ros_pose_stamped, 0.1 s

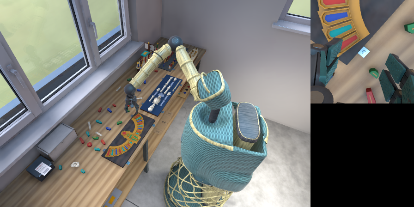R 636 -251 80, 1 1 -100, 99 14 1, 73. Base. Camera 216 782 1348, 14 -66 -73, -97 -22 1
pose: {position: {x: 0.6361, y: -0.2512, z: 0.0796}, orientation: {x: 0.655, y: 0.756, z: 0.004, w: 0.000}}
gripper: {position: 0.0732}
base: {forward: 0.0000, left: 0.0000, turn_left: 0.000}

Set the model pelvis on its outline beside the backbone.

pose: {position: {x: 0.6359, y: -0.2510, z: 0.0797}, orientation: {x: 0.655, y: 0.756, z: 0.004, w: 0.000}}
base: {forward: 0.0000, left: 0.0000, turn_left: 0.127}
